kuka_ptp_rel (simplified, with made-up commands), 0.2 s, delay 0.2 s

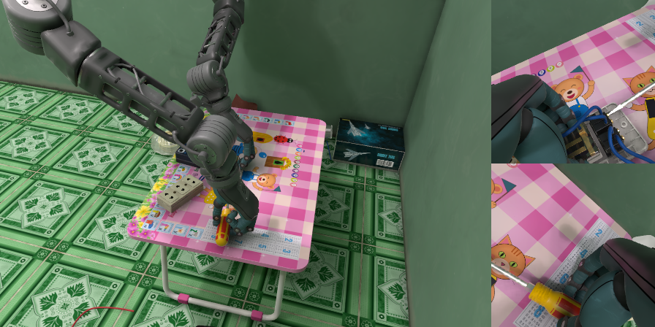R joints 41 47 -66 61 72 -49 -12, 527 -404 330, -37 -14 -92, 85 35 -39, 21, tips 15 29 125, 23 65 125, 6 65 126, -10 43 56. L joints 37 -14 -88 52 7 -65 107, 424 -203 321, -9 -25 -96, -95 -28 16, 35, tips 15 -22 124, 21 -71 125, 4 -71 125, -12 -70 121. Torso joints 24. Base. Camera 812 -887 924, -36 71 -61, 88 47 3

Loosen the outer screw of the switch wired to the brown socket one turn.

R: PTP_REL {A1 -0.10, A2 0.00, A3 0.00, A4 0.00, A5 -0.02, A6 0.10, A7 0.01}
R: GRIP(6.3)
L: GRIP(19.7)
